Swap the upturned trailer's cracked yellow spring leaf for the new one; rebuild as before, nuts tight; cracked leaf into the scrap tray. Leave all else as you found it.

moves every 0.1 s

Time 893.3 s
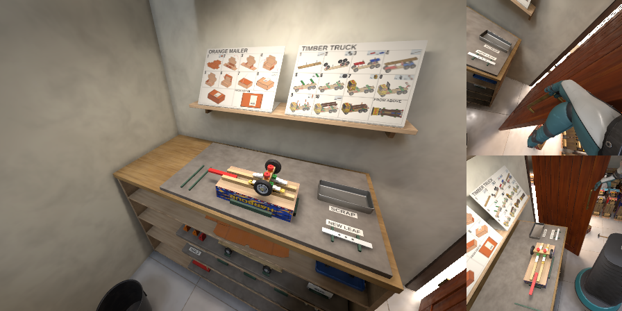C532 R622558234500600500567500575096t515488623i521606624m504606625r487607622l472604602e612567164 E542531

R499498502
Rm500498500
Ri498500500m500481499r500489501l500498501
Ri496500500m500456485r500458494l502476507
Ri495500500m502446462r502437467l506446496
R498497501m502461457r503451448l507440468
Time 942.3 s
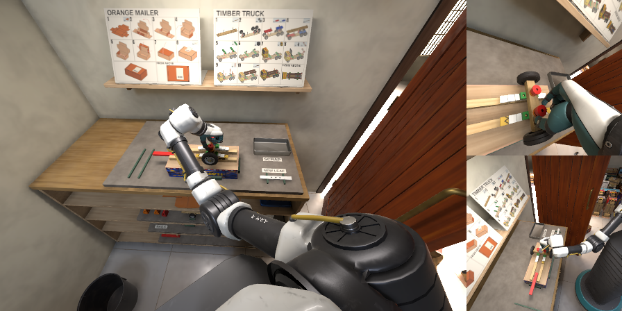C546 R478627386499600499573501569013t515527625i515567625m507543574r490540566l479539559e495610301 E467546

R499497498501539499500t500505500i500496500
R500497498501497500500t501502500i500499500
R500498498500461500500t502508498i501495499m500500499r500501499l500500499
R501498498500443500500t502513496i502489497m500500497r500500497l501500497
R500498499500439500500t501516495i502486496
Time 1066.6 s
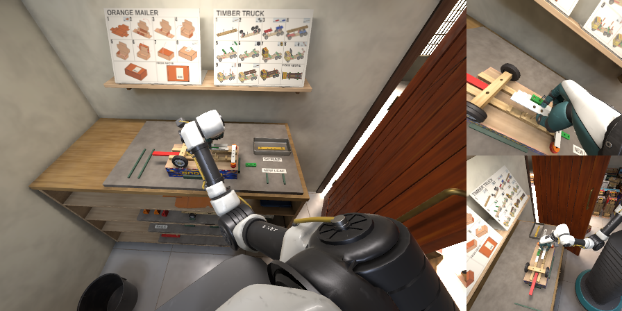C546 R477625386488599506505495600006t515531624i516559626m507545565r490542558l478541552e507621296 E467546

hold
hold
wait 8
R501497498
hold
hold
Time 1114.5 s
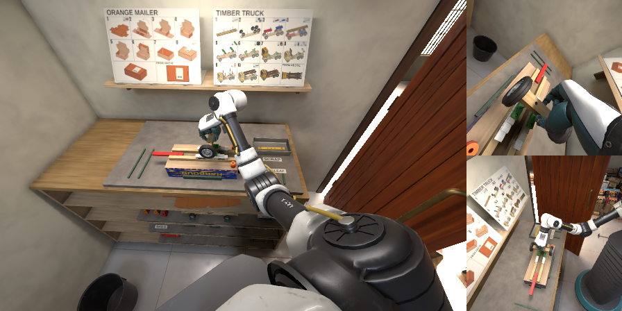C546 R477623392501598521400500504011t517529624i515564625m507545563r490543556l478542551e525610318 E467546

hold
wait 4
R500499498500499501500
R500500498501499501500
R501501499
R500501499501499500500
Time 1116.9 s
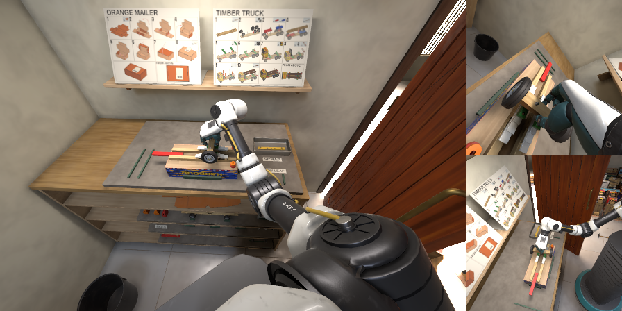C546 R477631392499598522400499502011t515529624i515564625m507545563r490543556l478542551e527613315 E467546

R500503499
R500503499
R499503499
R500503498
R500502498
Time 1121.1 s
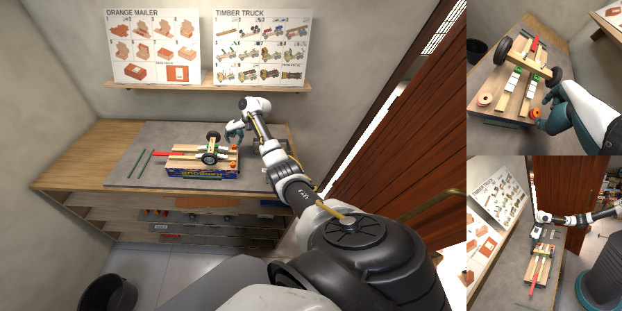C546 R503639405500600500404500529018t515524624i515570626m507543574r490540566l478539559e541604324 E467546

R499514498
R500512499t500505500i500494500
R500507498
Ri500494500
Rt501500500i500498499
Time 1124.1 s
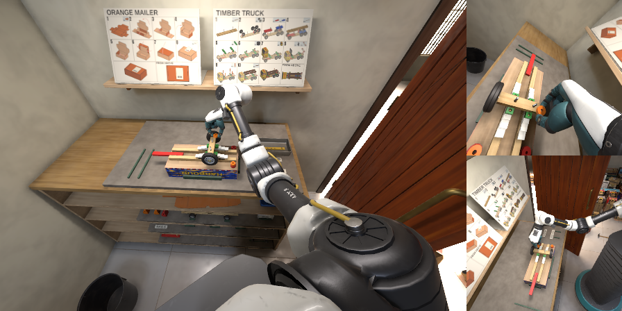C546 R481623399500600500404500529008t516530624i516562625m506545562r490542556l478542551e526602324 E467546

R482503493
R491503496
hold
hold
hold
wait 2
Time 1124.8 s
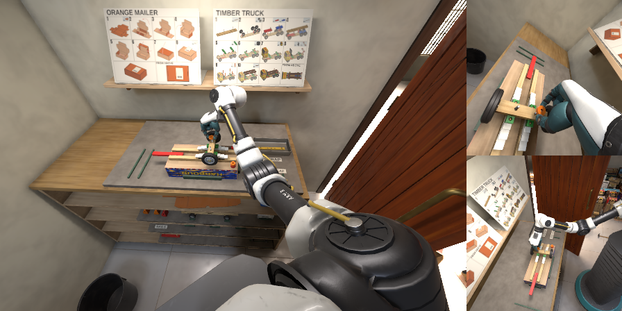C546 R477624398500600500404500529008t516530624i516562625m506545562r490542556l478542551e522603323 E467546

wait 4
R500499498
R501501499
R501502499
R501503499
R500502499
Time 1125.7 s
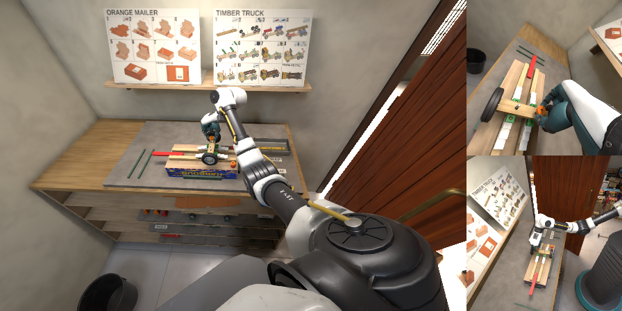C546 R478625399500600500404500529008t516530624i516562625m506545562r490542556l478542551e523604323 E467546

R500502499
R500502498
R500503498
R499503498
R499503498
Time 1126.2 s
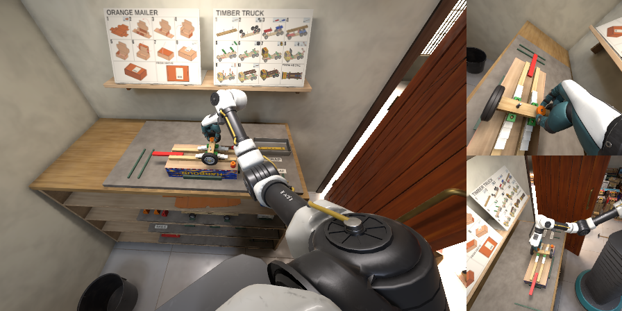C546 R478627399500600500404500529008t516530624i516562625m506545562r490542556l478542551e523604322 E467546

R499503498
R500503499
R500504499t501507498i501491497r500501499
R500504498
R500503498
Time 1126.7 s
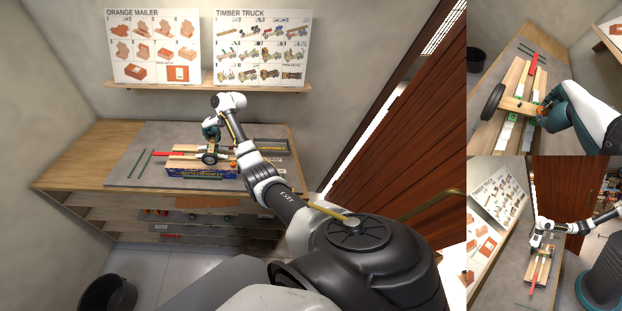C546 R478630399500600500404500529008t516529624i516561625m506545562r490543556l478542551e523605322 E467546

Rt500506499i501494498
Rt500508498i501493498
Rt500509498i501492498
Rt500510497i501490497
hold
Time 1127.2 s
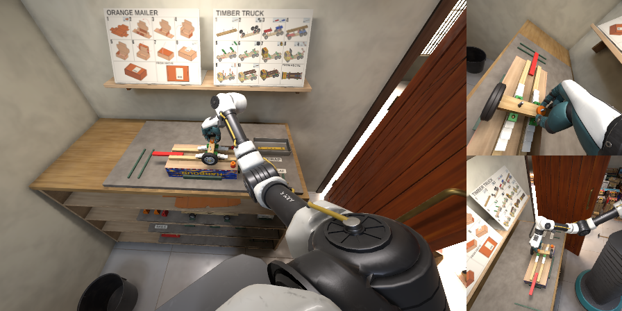C546 R478631399500600500404500529008t516529624i516561625m506545562r490543556l478542551e523605322 E467546

Rt500511498i502489497
Rt500509498i502491497
Rt500504499i501496499
Rt500499500i499501500
Rt500497500i499503500
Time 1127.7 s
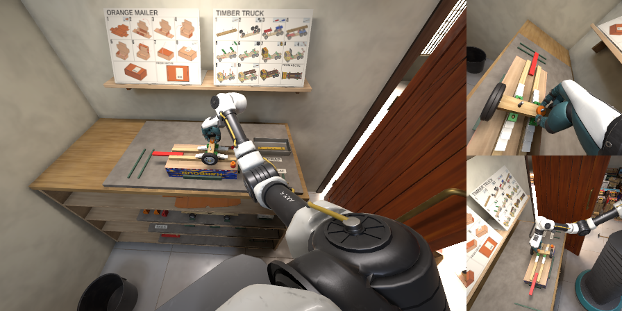C546 R478631399500600500404500529010t516529624i516562625m506545562r490543556l478542551e523605322 E467546

Rt500497500i499504500
hold
Ri500501500
Rt500501500
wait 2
R500497498
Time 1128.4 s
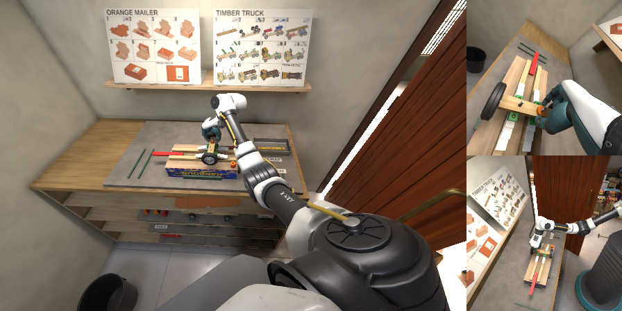C546 R478631399500600500404500529014t516526624i515566625m506545562r490543556l478542551e523605322 E467546

R499492498
R500485499
R501476499t500499500i500502500m500499504r500498504l500499502
R504470499t499497500i500504500r500499503l501497503
R511473501t499495500i500506500m500499507r500498507l501498505
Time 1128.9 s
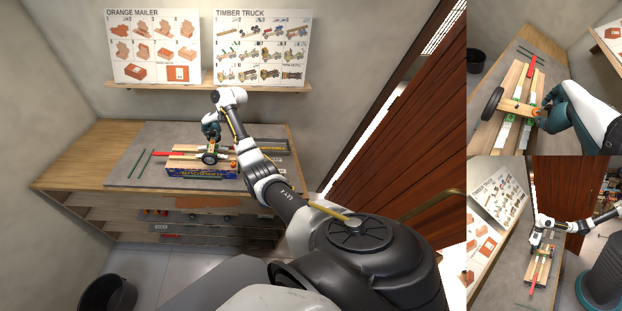C546 R478623399500600500404500529015t516526624i515568625m506544565r490542559l478540553e523603323 E467546

R521482504m500500505r500499505l500499503
R533491506r500500504l500500502
R541495508m500500502r500500502l500500502
R543501508m500500502r500500502
R540506508m500500502l501500502
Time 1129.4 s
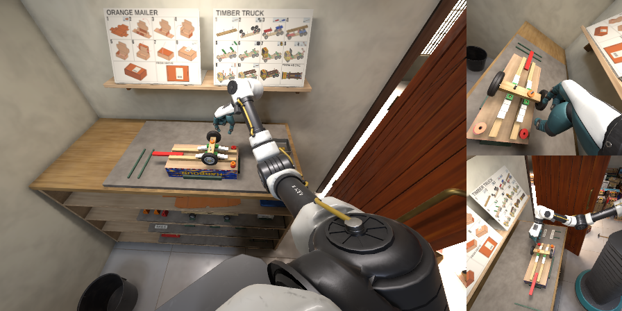C546 R494619403500600500404500529021t515522624i515572625m506543571r490541565l478539558e535600327 E467546

R530517505m500500502r500500501l501500502
R519528503m500500502
R508537500m500500502
R503539499
R500533498
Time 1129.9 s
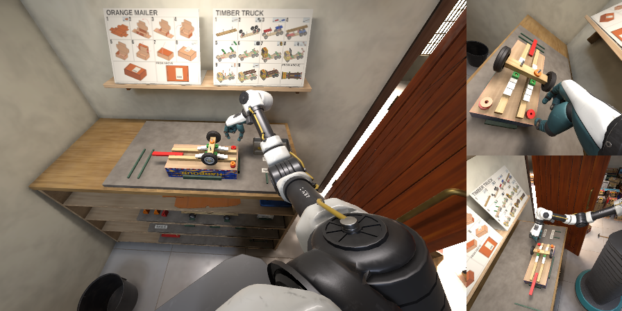C546 R503634405500600500404500529021t515522624i515572625m506543574r490541566l479539559e542603325 E467546

R500524498
R500513498
hold
hold
hold
hold
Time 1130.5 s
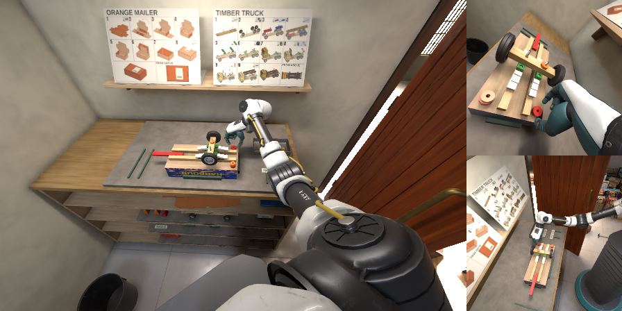C546 R503641405500600500404500529021t515522624i515572625m506543574r490541566l479539560e542605323 E467546

R497504499
R496510499
R496513498
R498511498t500505500i500495500
R499507498i500490500
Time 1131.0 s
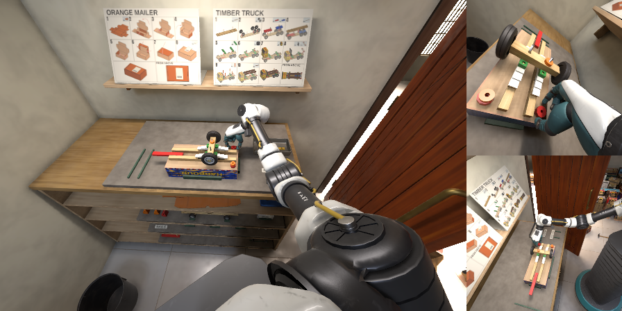C546 R502646405500600500404500529017t515524624i515570625m506543574r490541566l479539560e540606323 E467546

Rt500505500
Rt500504500i500495500
Rt500499500i500499500
Rt500504499i500496499
Rt501508498i501491498m500500497r500500497l500500498
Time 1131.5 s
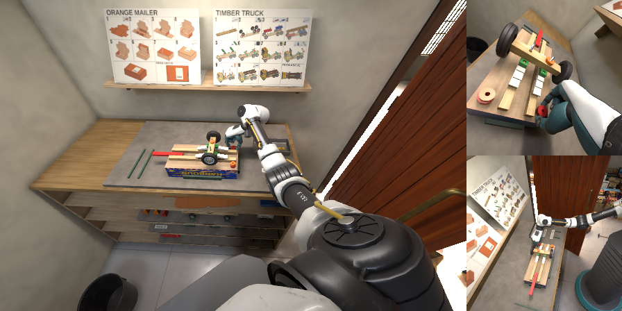C546 R502647405500600500404500529011t515527624i515564625m506543574r490541566l479539559e540606323 E467546

Rt501511497i502489497l501500497
Rm500500497r500500497
Rt501512498i502489497m500500497r500500497l501501497
Rm500500497
Rm500500497r500500497l500500498
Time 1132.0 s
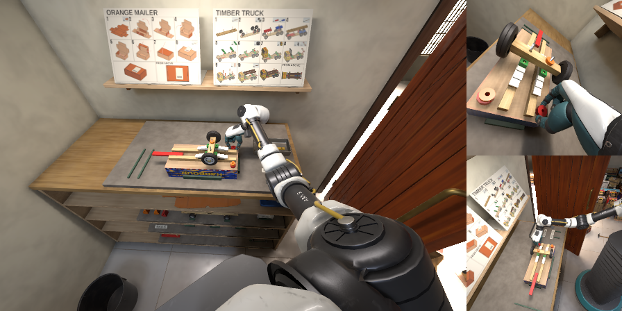C546 R502647405500600500404500529010t515528625i516563625m506543569r490541561l479540555e540606323 E467546

Rt501511497m500500497r500501497l500500498
hold
Rm500500497r500501497l500501498
hold
R500494499
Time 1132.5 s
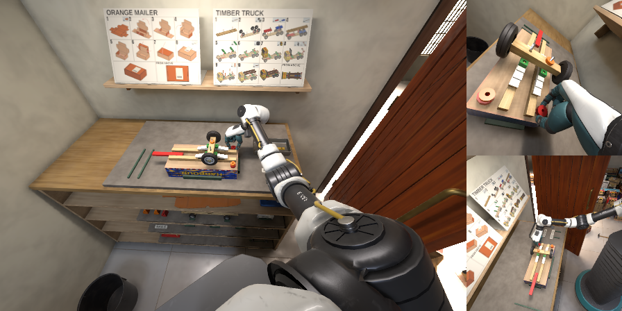C546 R502647405500600500404500529010t515528624i516563626m506543565r490542557l478541552e540606323 E467546

R500488499t502511497m500501498r500501499l500501499
R500477499
R500465498
R498457498501499500500
R496454497500498500500
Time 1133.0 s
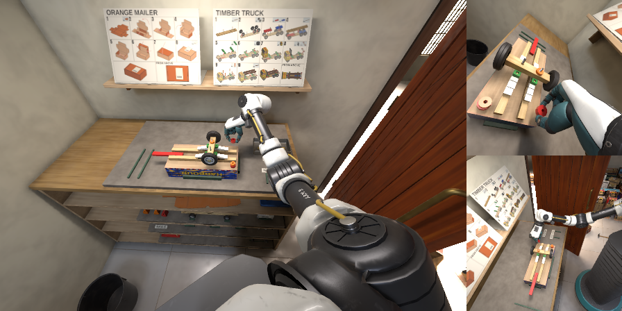C546 R502633405500600501404500528010t515528624i516563626m506544563r490542556l478541551e541604324 E467546

R489459495500494500500
R478467493500488500500
R466478490500482500500
R458488488499478499500
R457495487500477499500
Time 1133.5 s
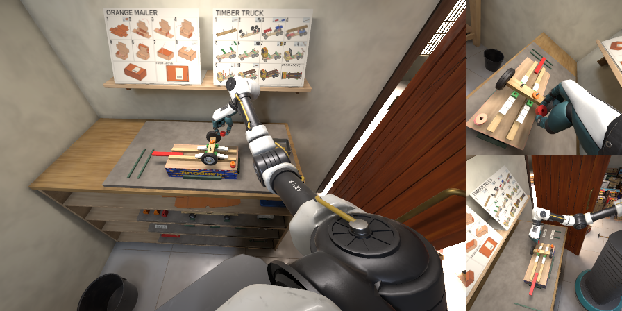C546 R490622402500600500400500507010t515528624i516563626m506544563r490542556l478541551e530596329 E467546

R461498488500479500500
R470499490500483500500
R482501493500489500500
R491502496
R497501498
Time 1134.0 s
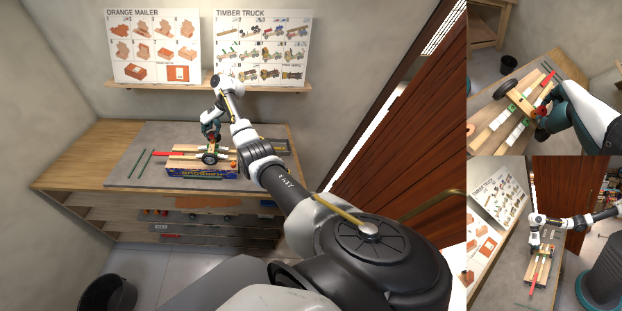C546 R478623398500600500402500482010t515528624i516563626m506544563r490542556l478541551e519589330 E467546

hold
hold
hold
R499498498500499500500
hold
R500498498t503511497m500501500
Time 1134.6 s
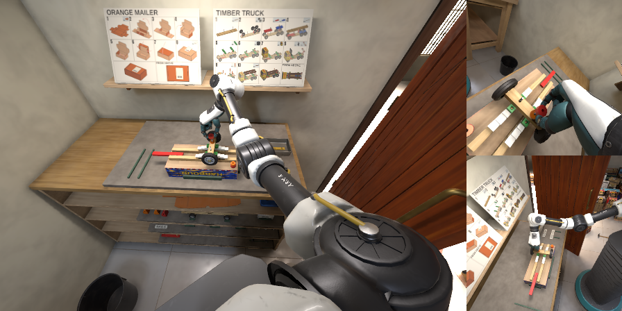C546 R477623398500600500402500481010t515528624i516563626m506544563r490542556l478541551e518589331 E467546

hold
hold
hold
hold
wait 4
R500499498
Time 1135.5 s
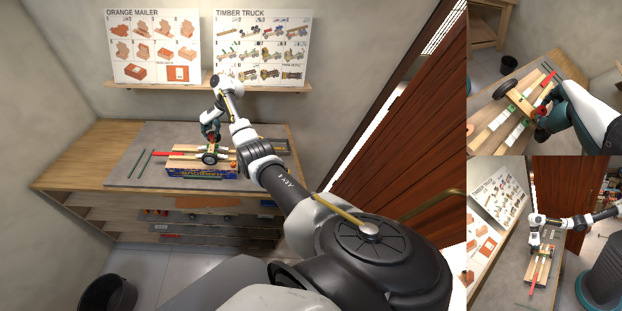C546 R477623398500600500402500481011t517528624i516563626m506545563r490542556l478541551e518589330 E467546

R501501499501501501500
R502502499
R501502499t500511497
R500502499
R499503498
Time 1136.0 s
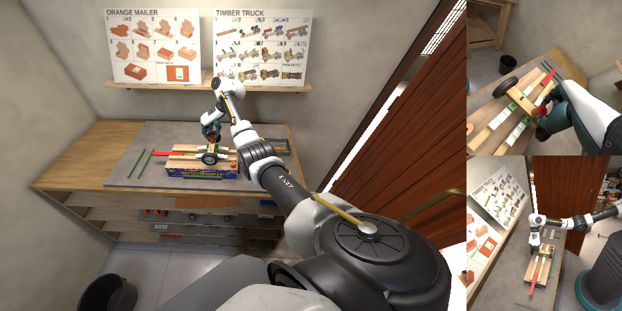C546 R478625399499600500402499482010t516528624i516563626m506545563r490542556l478541551e519590330 E467546

R499503498
R500504498
R500503498
hold
hold
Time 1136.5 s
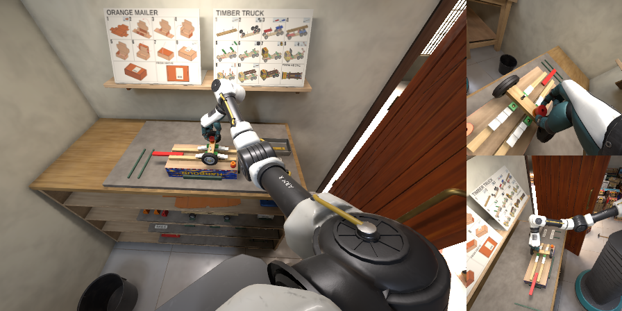C546 R478627399499600501402499482010t516528624i516563626m506545563r490542556l478541551e519591330 E467546

R500499498500516500500t501512497i501486496
R500499498500532499500t502514496i502485495
R500499498500542499500t502515496i502485495
R500499498500550500500
R500499499500557500500
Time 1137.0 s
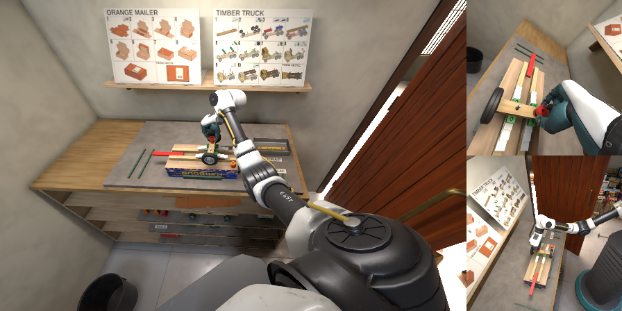C546 R478627399500600500409500542010t515529624i516562625m506545563r490542556l478541551e523605322 E467546

R500499499500561500500
R500499498500562500500
R500499498500562500500
R500499498500562499500
R500499498500562499500
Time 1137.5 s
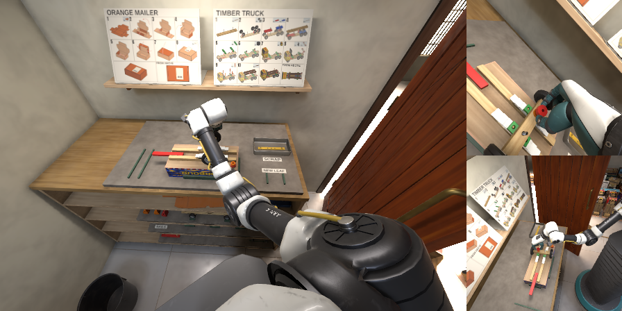C546 R478627399499600499490501599010t515529624i516562625m506545563r490542556l478541551e509613309 E467546

R500499498500562499500
R500499498500561499500
R500499497500560499500t502510498i501489497
R500498497500554499500t500503499i500497499
R500499497500547499500t500499500i500501500
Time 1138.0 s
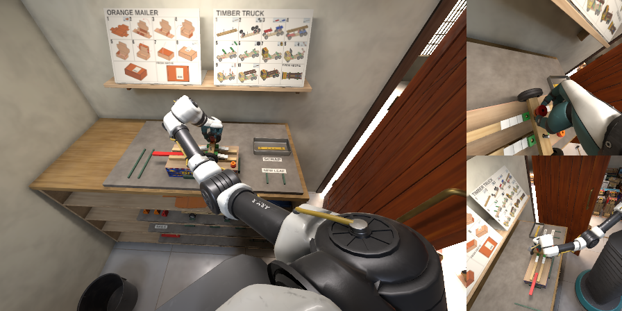C546 R478627399499600500572501570011t515528624i515563626m506545563r490542556l478541551e495600312 E467546

R500499498500534499500t500497500i500503500
R500498498500504499500t500496500i500504500
R500497498500476500500
R500498498500458500500t500499500i500503500m500499502r500499502l500499501
R500497498501449500500m500499506r500499504
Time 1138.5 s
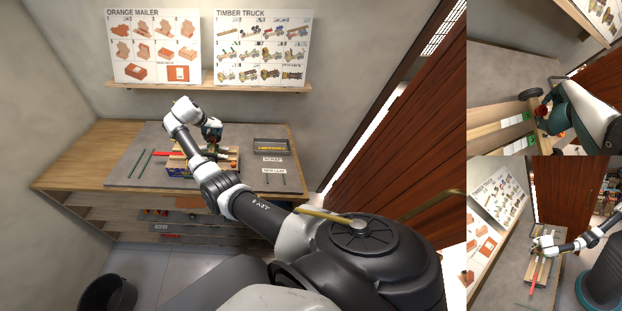C546 R478627399500600500564501577017t514524624i515568626m506545564r490542557l478541552e495601311 E467546

R500498499501442500500m500498507l501498505
R500498499500439500500m500499507r500499506l501499504
R499498500500439500500m500499504
R499498499501439500500m500500502r500499505l500500502
R499498498501439500500m500500502r500500502
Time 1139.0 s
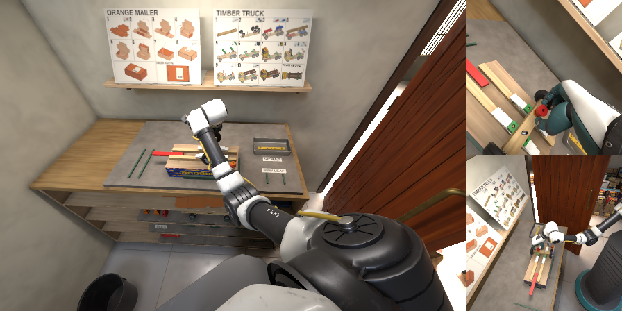C546 R478627399500600500468500595016t514524624i515569626m507543572r490540565l479539557e510613309 E467546

R499498498500438500500r500500502l500500502
R499497498500438500500m500501502l500500502
R499497498499439501500
R499498498499442501500t501504500i500494500l500500501
R500498498499448501500
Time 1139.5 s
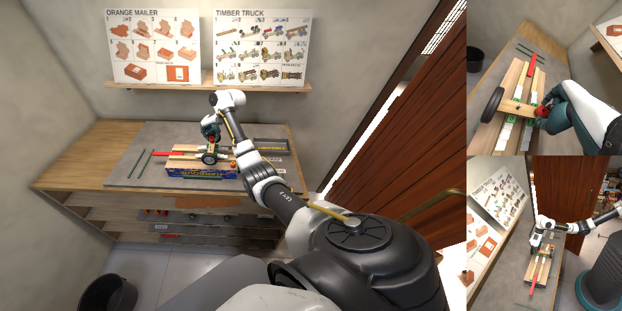C546 R477627398501600500405501531015t515525624i515568626m507544574r490540566l478539559e522605322 E467546

R500497498500454501500t501504500i500494500
R500497498500471500500t500502500i500497499
R499497498500502500500t500507498i501492497m500500498r500500498l501500499
R500498498500528500500t500513496i502487495m500500497r500500497l501500497
R501498498500544500500t500516496i502487496m500500497
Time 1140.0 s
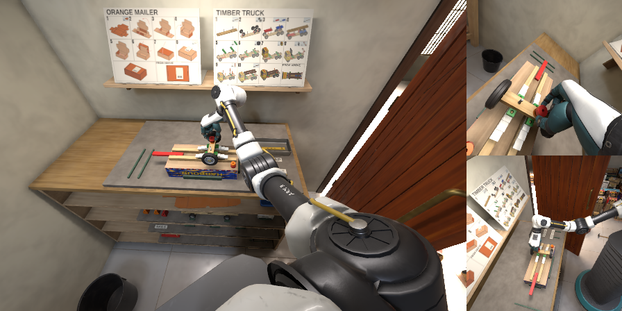C546 R478627398501600500401501514010t514528624i516562625m507544572r491540564l479539557e522599326 E467546

R501498498500553500500t502516496i502487496m500500497r500500497l501500498
R500498499500558500500m500500497r500500497l500500498
R499498499501560500500i502486495m500500497l500500498
R499498499501562500500t504514496m500500497r499500497l500500498
R500498499500561500500
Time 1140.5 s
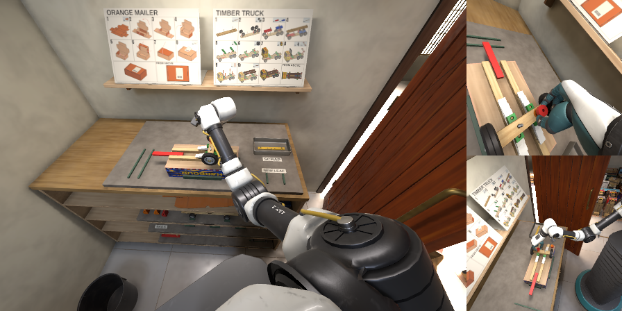C546 R478627399499600500458500591009t514529624i516563625m507544567r490540560l479540554e515613312 E467546

R500498499500562500500i502486496m500500497r500501497l500501498
R500498498500562499500
R499498498500561498500m500500497r500501498l500501498
R499498498500561498500
R500497498500557499500t502507498i501493498m500500499
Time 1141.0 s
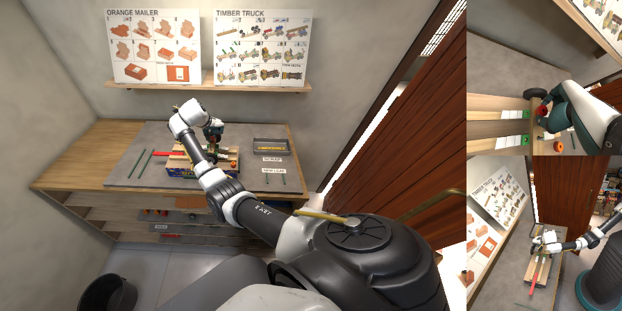C546 R478627399499600500557500582009t514529624i515563625m507544564r490541557l478541551e498607309 E467546

R500497498500551499500t501500500i500500499m500500501r500500501l500500501
R499498498499545499500t500498500i500502500m500500502
R499497498499523499500t500496500i500504500
R500497497500491500500
R501498497500467500500t500498500
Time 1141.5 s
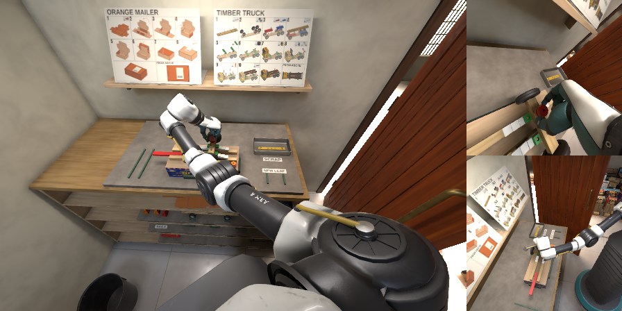C546 R478627398500600500581500559016t514525624i515567625m507544566r490541558l478541552e493594314 E467546

R501499497500454500500i500502500m500500503r500500502l501499502
R500498499500446500500t501500500m500500506l501499504
R499499499500441500500m499500506r500501504l500499503
R500498500501439500500m499500505r500500504l500500503
R499498499501439500500r499500503l500500503
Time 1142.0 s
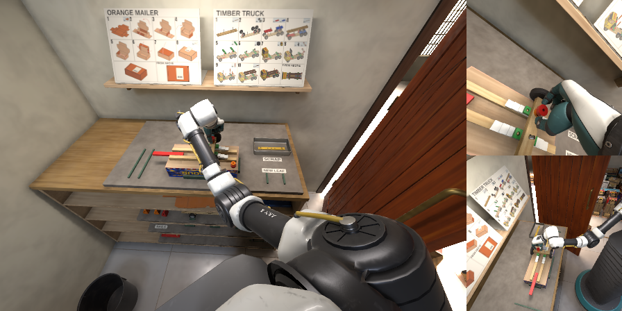C546 R478627399500600500500500600017t515524624i516569625m506544573r490541563l478540557e504612308 E467546

R499498499501438500500m500500502l500500502
R499498498500439500500r500500502l500500502
R499498498500439500500
R499497498500439501500
R499498498499438501500t500501500i499499500r500499501l501499501
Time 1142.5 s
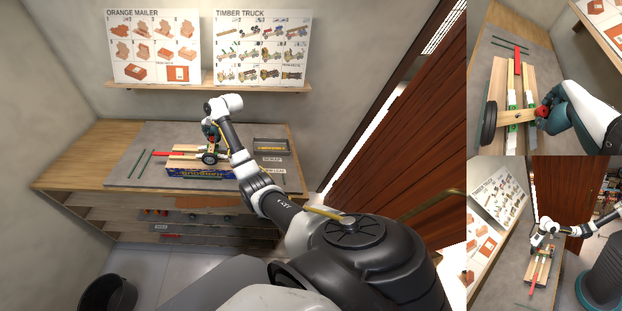C546 R477627399501600501414500551017t515524624i516569625m506544574r490541565l478540559e521610317 E467546

R500497498499444501500t500504500i499496500
R500497498499451501500
R500497498500457500500t500501500i500495500
R499497498500471500500i500499500
R499497497500486500500t500505499i501495499m500500499r500500499l500501499
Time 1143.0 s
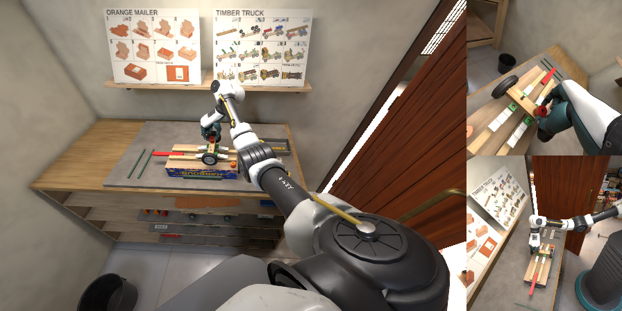C546 R477627398500600500401500485013t515526624i515565625m506544574r490540566l479539560e519591329 E467546

Rt501511497i502491497m500500497r500500497l501500497
Rt501512497i502491497l501500497
Rt500513497i501491497m500500497r500500497l501500497
Ri501490497m500500497r500500497l501500497
Rm500500497r500500497
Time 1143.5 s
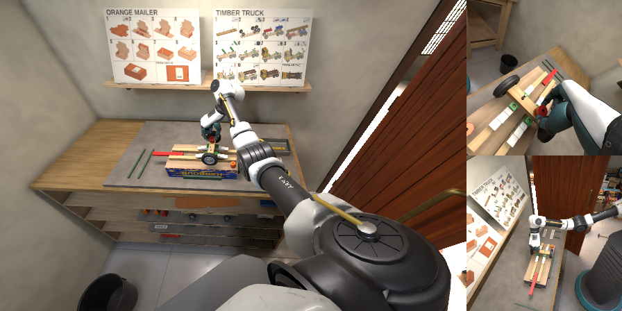C546 R477627398500600500402500482011t515528624i516563625m506544569r490540561l480539555e518591330 E467546

R499497497t501512497m500500497r500500497l500500498
Rm500500497r500500497l500500498
Rt501513497m500500497l500500498
Rt502514496i502488496m500500497r500501498l500501498
Rt502515496i502487496m500500497
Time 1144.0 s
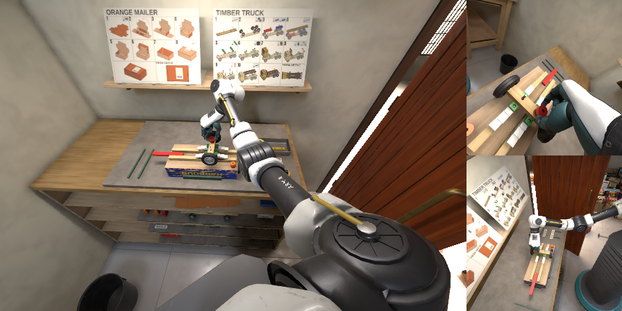C546 R477627398500600500402500482011t515528624i515563624m506544565r491540558l479539553e518591329 E467546

Rm500501498l500501499
R499497498500506500500r499501499l500501499
R499498498500520500500
R500498498500534500500
R500498498501544500500r500502499l500501499
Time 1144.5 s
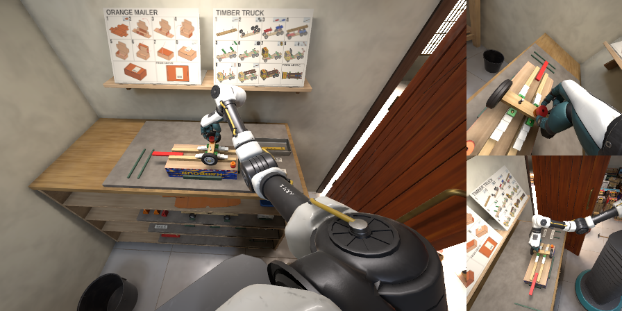C546 R477627398501600500400501505011t514528624i516562624m507545563r490541557l478541551e521598326 E467546

R500498498501552500500
R500498498500558500500
R500498499500561501500
R500498499500562500500
R500498498500562499500t506514496
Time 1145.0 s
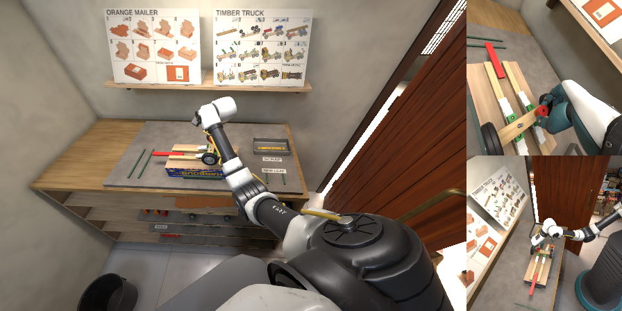C546 R477627398499600499456500590010t513529624i516563625m506545563r490543556l478542550e516613312 E467546

R500498498500562499500
R500498498500561499500
R500498498500561498500
R500498497500562498500
R500497497500558498500t501507498i501492498
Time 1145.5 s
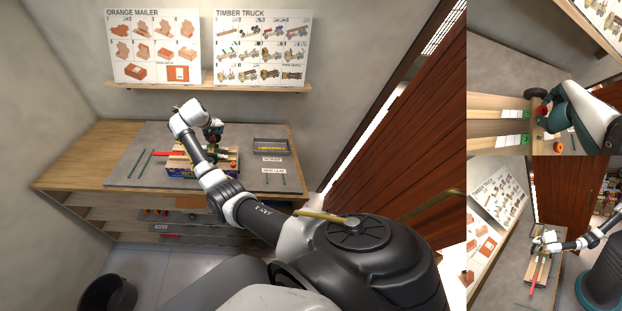C546 R478627398499600500555500583010t516529624i515564625m506545563r490543556l478542550e498607308 E467546

R500497497500552499500t499501500i500499500
R500498497500546499500t499498500i500502500
R500498497500526499500t500497500i500502500
R500497498500494499500
R500498498499469500500
